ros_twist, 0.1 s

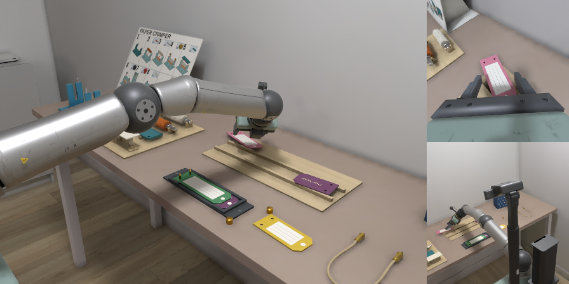R 861 72 848, 42 63 -65, 78 -61 -9, 73. Base. Camera 41 -652 1315, 62 67 -42, 73 -68 0

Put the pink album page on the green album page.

twist: {linear: {x: 0.015, y: 0.043, z: -0.057}, angular: {x: 0.00, y: 0.00, z: 0.00}}
gripper: {position: 0.073}
cmd_vel: {linear: {x: 0.000, y: 0.000}, angular: {z: 0.00}}
